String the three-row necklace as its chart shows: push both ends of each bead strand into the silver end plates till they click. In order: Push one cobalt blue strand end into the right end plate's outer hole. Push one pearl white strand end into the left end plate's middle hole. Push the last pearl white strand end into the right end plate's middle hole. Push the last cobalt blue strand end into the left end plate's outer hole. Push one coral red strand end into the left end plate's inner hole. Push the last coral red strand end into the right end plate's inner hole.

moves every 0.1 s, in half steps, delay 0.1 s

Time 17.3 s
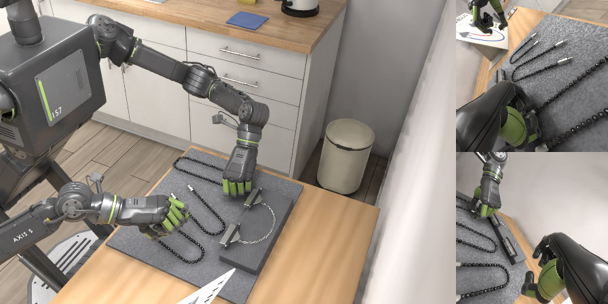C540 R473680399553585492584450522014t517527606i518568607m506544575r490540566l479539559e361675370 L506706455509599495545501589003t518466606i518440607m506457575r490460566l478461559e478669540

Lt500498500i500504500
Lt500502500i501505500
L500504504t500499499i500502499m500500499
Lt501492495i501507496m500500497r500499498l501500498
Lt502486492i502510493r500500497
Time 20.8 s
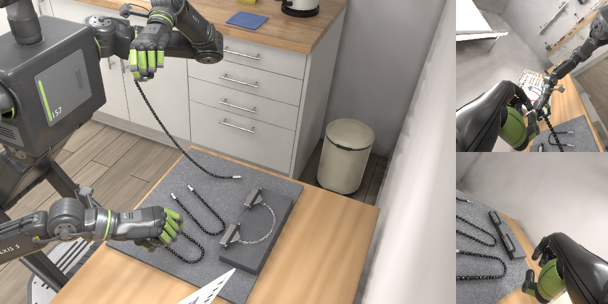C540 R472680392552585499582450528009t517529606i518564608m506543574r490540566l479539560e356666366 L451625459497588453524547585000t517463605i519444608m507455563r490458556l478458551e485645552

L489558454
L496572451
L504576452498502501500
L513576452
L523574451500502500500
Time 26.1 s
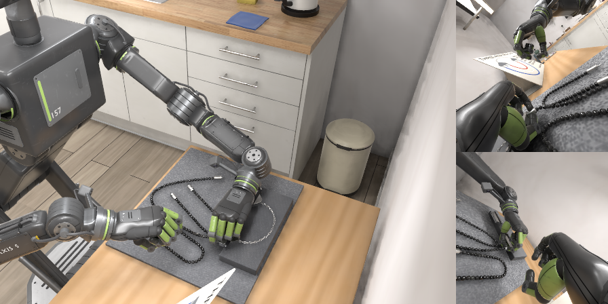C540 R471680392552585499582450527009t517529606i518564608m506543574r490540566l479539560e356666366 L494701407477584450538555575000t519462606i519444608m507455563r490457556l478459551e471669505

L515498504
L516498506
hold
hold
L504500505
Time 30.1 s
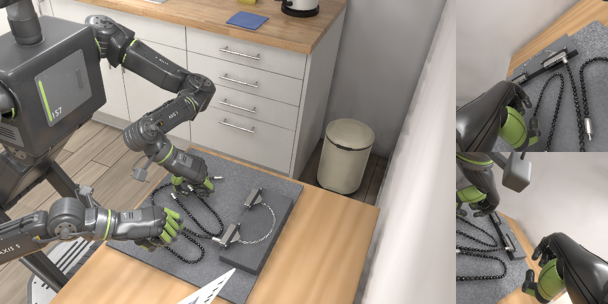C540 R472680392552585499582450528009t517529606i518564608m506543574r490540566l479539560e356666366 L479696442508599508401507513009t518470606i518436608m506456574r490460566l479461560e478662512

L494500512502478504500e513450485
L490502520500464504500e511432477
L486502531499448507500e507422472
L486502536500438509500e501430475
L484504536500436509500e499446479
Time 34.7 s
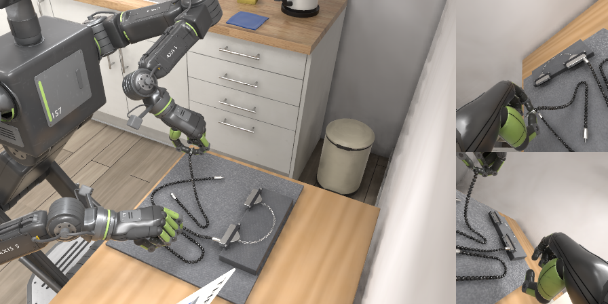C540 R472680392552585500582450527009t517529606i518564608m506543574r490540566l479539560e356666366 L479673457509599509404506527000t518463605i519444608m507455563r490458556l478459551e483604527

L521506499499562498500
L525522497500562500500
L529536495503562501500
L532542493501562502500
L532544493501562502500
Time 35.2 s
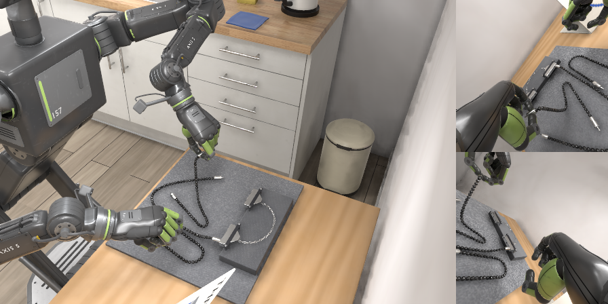C540 R472680392552585499582450528009t517529606i518564608m506543574r490540566l479539560e356666366 L485677456512599503436506576000t518463605i519444608m507455562r490458556l478458551e485611545

L531544496496560502500e500526533
L529542495493558503500e500516522
L524532495488548503500
L521524497486538502500
L519522498486534504500e503540512
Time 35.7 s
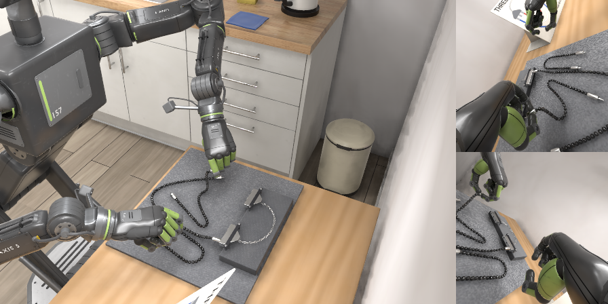C540 R472680392552585499582450527009t517529606i518564608m506543574r490540566l479539560e355666366 L493688453509599492484509598000t518463605i519444608m507455562r490458556l478458551e485617553

L520520495483532506500e504580518
L520520495478532506500e500610522
L521522497477534507500e493620512
L520522495471538509500
L523520491464538513500
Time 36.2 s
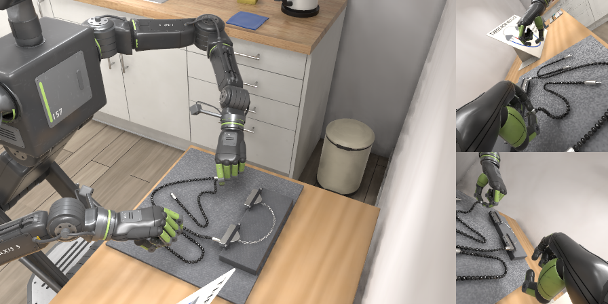C540 R472680392552585500582450527009t517529606i518564608m506543574r490540566l479539560e356667366 L498694450498596474514526595000t518463605i519444608m507455562r490458556l478458551e485640557

L524524491466536512500
L525522488469532508500
L523518487480520505500
L521514488492508502500
L514504493
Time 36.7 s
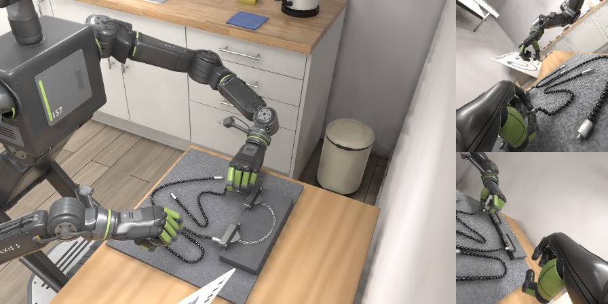C540 R472680392552585499582450527009t517529606i518564608m506543574r490540566l479539560e355666366 L505699446478584451535554577000t518463605i519444608m507455562r490458556l478458551e482660545

hold
Lt502487493i503514490r500499499
hold
hold
L504500500499496498500
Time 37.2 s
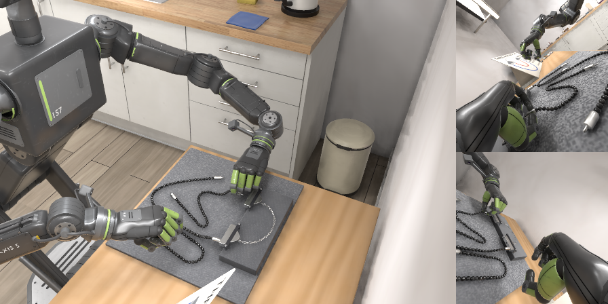C540 R472680392552585499582450528009t517529606i518564608m506543574r490540566l479539560e355666366 L507700445478584451536554576000t518463605i519444608m507455562r490457556l478458551e482661542

L512502497499494498500
L514500496497496499500
L512498497
L510498498500498500500
L508498498
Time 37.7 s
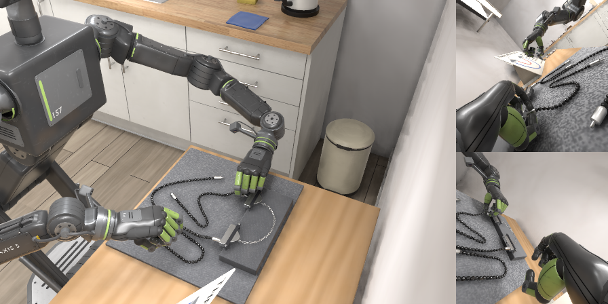C540 R472680392552585499582450527009t517529606i518564608m506543574r490540566l479539560e355666366 L509701444480584449534555576000t518463605i519444608m507455562r490457556l478458551e482661541

L504496500
L503496501
hold
hold
L504498503t502486493i503515489
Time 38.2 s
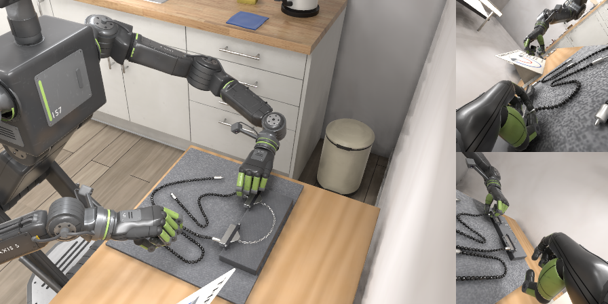C540 R472680392552585499582450527009t517529606i518564608m506543574r490540566l479539560e355666366 L510701444480584449534554577000t518463606i519444608m507455562r490457556l478458551e482661539

Lt502485492i503516488
L507498501
L510498502
L512498503
L513498505
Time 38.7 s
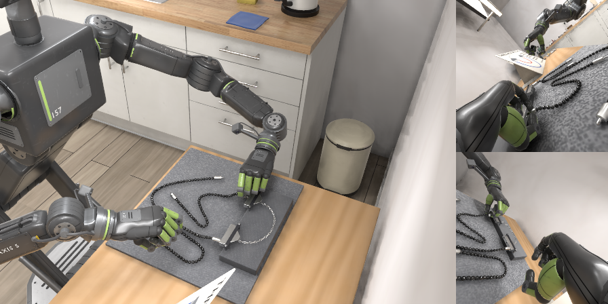C540 R471680392552585499582450527009t517529606i518564608m506543574r490540566l479539560e355666366 L511701443480584449534554577000t519463606i519444607m507455562r490457556l478458551e482661538

L515496504
L515496504
L513498505
L513498505
hold
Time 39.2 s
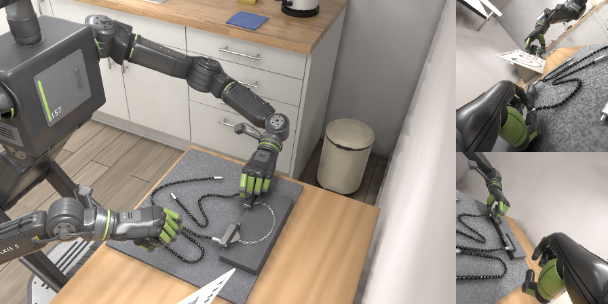C540 R471680392552585499582450527009t517529606i518564608m506543574r490540566l479539560e356666366 L512701443479584450535554576000t519463606i519443608m507455562r490457556l478458551e482661536

Lt500485492i504517487
hold
hold
R493498486 L505498506
R485498467 L496498506t500489494i503514490
R481498460 L495498504t500496498i501505497
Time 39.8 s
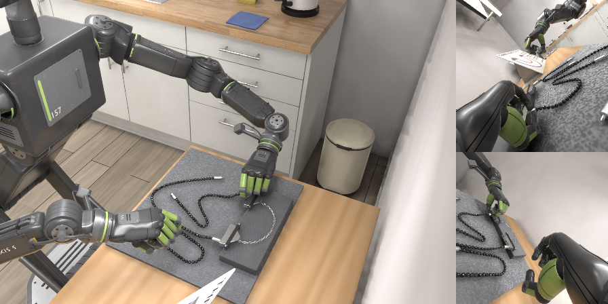C540 R470680390552585499582450527009t517529606i518564608m506543574r490540566l479539560e355665365 L512701443480584449534554577000t519463606i518443608m507455562r490457556l478458551e482661536

R481496465 L496496506t501501500i500499500
R485496478 L498490510t500503501i499497500
R493496494 L500482513t501501500i500500499
L501472520t500503500i500498500e507482519
L498468523502498499500t499505500i499494500m500501505r500501502l500501501
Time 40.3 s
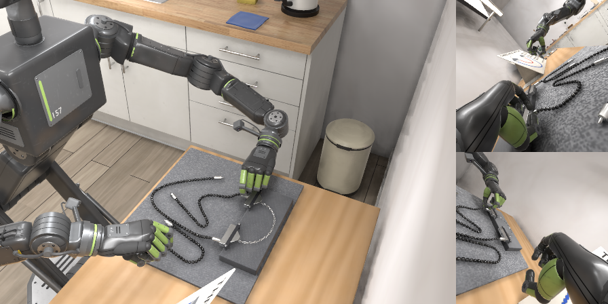C540 R467680383552585499582450527009t517529606i518564608m506543574r490540566l479539560e349658364 L512699445480584449534554577001t519464606i518442608m507455562r490457556l478458551e483660540

L487472519510482498500t499505500m500502507r500502506l501502505
R499498503 L473478513516466497500m500501508r500501505l500501504
L466484507520458495500t499502500m500500506r500501503l501501506
L467490500522454494500m500500504r500502503e507428548
L470494497518460496500m500500503r500502503l501501504e511418523
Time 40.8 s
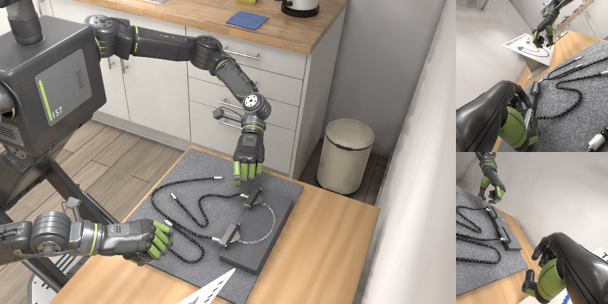C540 R467680383552585499582450527009t517529606i518564608m506543574r490540566l479539560e349658364 L507694448495591459514542590009t518470606i517435608m507457572r490459561l478461557e483652555

L479494497511472499500r500501503l500500502e510426506
L484496499507480501500
L487498500506482499500r500499501
L485496501508482498500r500499501e506430475
L483496501509482500500r500499501e503452479
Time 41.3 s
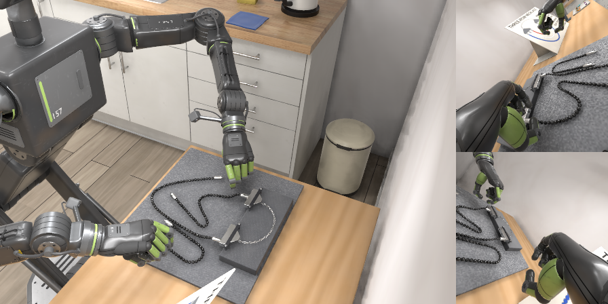C540 R468680383552585499582450527009t517529606i518564608m506543574r490540566l479539560e349659363 L503694448506595468492532594009t518470606i517435608m507457574r490460565l478461560e485632557

L480500501509480500500e501496497
L475502499512468501500
L475498499513456500500
L471498500513448500500
L463498497512444501500
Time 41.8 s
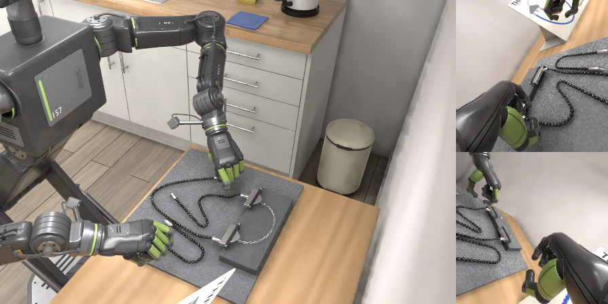C540 R468680383552585499582450527009t517529606i518564608m506543574r490540566l479539560e349659364 L497694448513598483464521591009t518470606i517435608m507457574r490460566l478461560e486633555

L461500497510440502500e509518429
L459504497508436503500e508514419
L459506497507436506500e504514410
L458506500507438506500e497516406
L458508500507438506500e491516402
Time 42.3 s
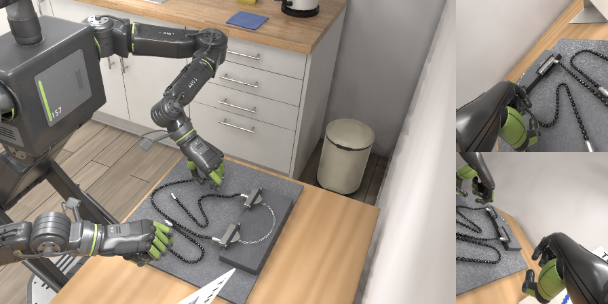C540 R468680383552585499582450527009t517529606i518564608m506543574r490540566l479539560e349659364 L487695448515599499419513558009t518470606i517435608m507457574r490460566l478461560e488639537

L458508500505436506500
L458508500504436509500e482510411
L457508503504438509500e479486415
L459506502504438509500e477472418
L461506501502436508500e477466429
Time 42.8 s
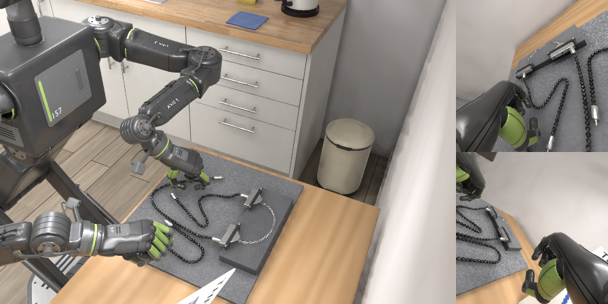C540 R468680383552585499582450527009t517529606i518564608m506543574r490540566l479539560e349659364 L475697448506599509400506503009t518470606i517435608m507457574r490460566l478461560e484641514

L460506504502436508500e476466436
Re500500500 L460504504502438508500e475470443
L463504502501442506500e477488456
L468502502499448507500e484500470
Re500502500 L478506504501464506500e489508481
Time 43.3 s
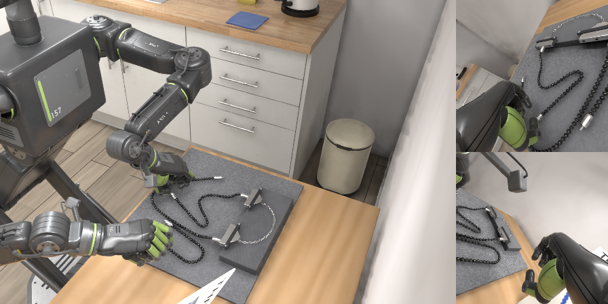C540 R467680383552585499582450527009t517529606i518564608m506543574r490540566l479539560e349659364 L465698448495599510415501448009t518470606i517435608m507457574r490460566l478461560e478634497

L490498502501484502500
hold
hold
L500500504
L505510506498502501500
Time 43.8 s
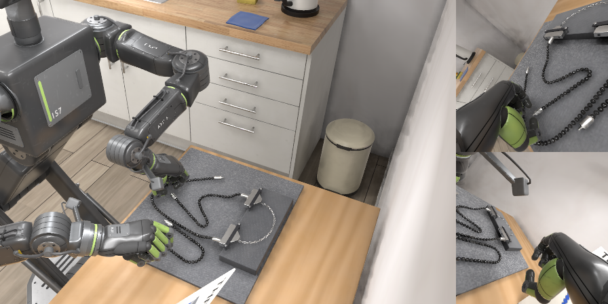C540 R468680383552585499582450527009t517529606i518564608m506543574r490540566l479539560e349659364 L463699448492599509422500438009t518470606i517435608m507457574r490460566l478461560e477635495

L509522509497504499500
L510526511499504498500e501502502
L509526509499504498500e499500498
L504522505e499502498
L500516504e499506498
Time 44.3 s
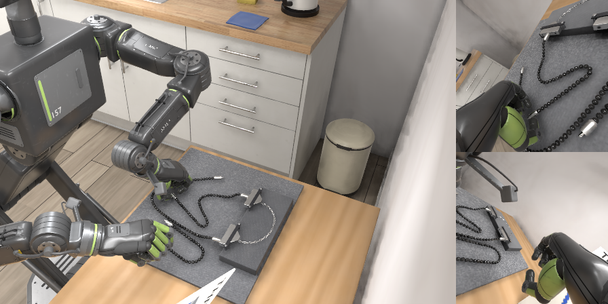C540 R468680383552585499582450527009t517529606i518564608m506543574r490540566l479539560e349659364 L465705450493599509420500440009t518470606i517435608m507457574r490460566l478461560e477636497

L499506503500500500500e499504498
Le496506497
hold
Lt500496500i500504501
hold
